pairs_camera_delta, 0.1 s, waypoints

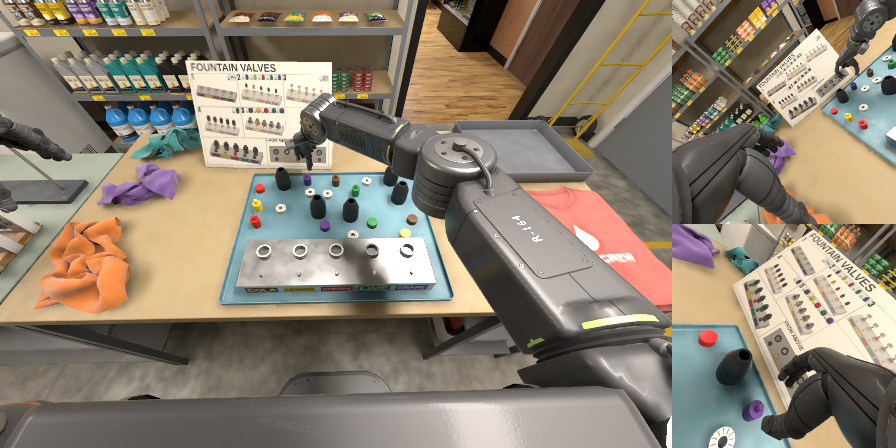R -89 -180 680, 0 60 80, -50 -69 52, 45, tips 13 11 105, 20 68 106, 5 68 105, -8 34 56, -18 33 50. L -408 -64 323, 0 60 80, 3 80 -60, 81, tips 13 10 103, 18 -89 104, 3 -89 105, -11 -90 102, -24 -88 86. Base. Head -1 53. Camera 528, 0 -60 -80

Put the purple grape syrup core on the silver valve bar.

R: position x=+1 y=+20 z=+25 grip=-10 thumb thumb_x=+0 thumb_y=+4 thumb_z=+0 index index_x=+0 index_y=-5 index_z=+0 middle middle_x=+0 middle_y=-5 middle_z=+0 ring ring_x=+0 ring_y=+0 ring_z=+0 little little_x=+0 little_y=+0 little_z=+0 | L: position x=+0 y=+0 z=+0 rotation rx=+0.1 ry=+0.0 rz=+0.0 | base forward=+0 left=+0 turn_left=+0.0 | head pan=+0.5 tilt=-0.2
